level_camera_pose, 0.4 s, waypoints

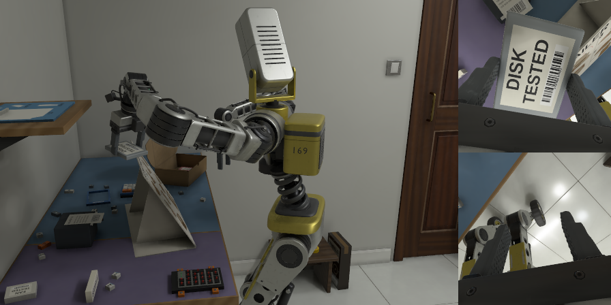R -26 567 1701, 0 100 0, 46 0 89, 60. L -313 356 1239, -24 95 21, 66 0 75, 80. Base. Camera 685, 0 29 96, 100 1 0
R494642675500600500546500589060 L422589560476595521566500575080 B500500500

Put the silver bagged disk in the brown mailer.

L422589560475595521566500575075 B497500399
